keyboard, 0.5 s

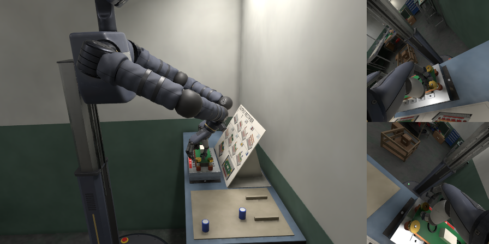R 49 515 1004, 0 100 0, -99 0 -15, 30, tips 15 24 124, 24 69 125, 7 69 125, -10 41 66, -22 39 59. L 100 516 1216, 0 100 -1, 98 0 20, 0, tips 6 -47 120, 25 -61 126, 7 -56 125, -10 -43 56, -22 -42 51. Base. Camera 1475, -1 32 95, 100 4 0

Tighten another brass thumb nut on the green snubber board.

R> d1 f2 q4 x11 thumb 0 7 0 index 0 -4 0 middle -1 -4 0 L> r1 s1
